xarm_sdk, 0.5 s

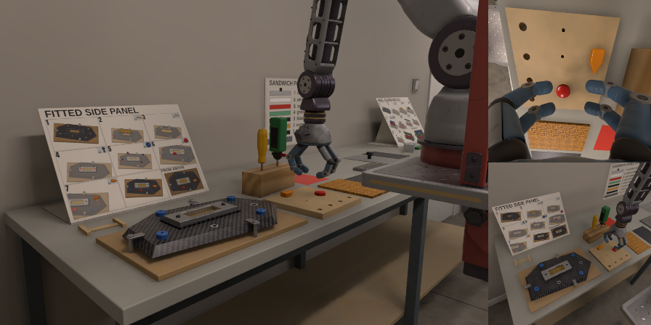R 598 -58 73, 1 1 -100, 99 15 1, 44, tips 18 -30 130, 18 30 131, -18 30 130, -18 -30 130. Camera -37 820 311, 71 -68 -18, -69 -72 0
arm.set_servo_cartesian([598.4, -57.7, 72.8, 179.6, -0.3, 98.5])
arm.set_gripper_position(296)
arm.move_thumb(18.4, -30.2, 130.5)
arm.move_index(18.4, 29.8, 130.6)
arm.move_middle(-18.4, 29.7, 130.4)
arm.move_ring(-18.4, -29.9, 130.5)

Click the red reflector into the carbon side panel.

arm.set_servo_cartesian([588.7, -101.7, 40.2, 179.4, 0.0, 93.3])
arm.set_gripper_position(300)
arm.move_thumb(18.4, -30.0, 131.3)
arm.move_index(18.4, 29.4, 130.4)
arm.move_middle(-18.4, 29.9, 130.3)
arm.move_ring(-18.4, -30.1, 130.4)
